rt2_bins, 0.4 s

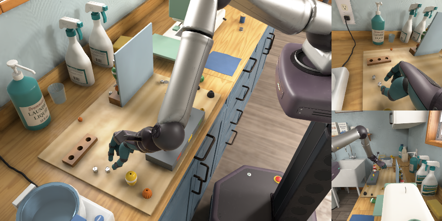R 587 334 927, 38 32 -87, 64 -76 0, 6, tips 15 31 124, 15 62 125, 6 44 72, -10 40 64, -21 39 59. Base. Camera 338 780 1608, 15 -70 -70, -98 -22 0

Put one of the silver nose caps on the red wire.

0 135 134 115 128 128 128 226 128 127 128 128 129 128 129 128 128 127 128 128 128 128 128 128 128 128
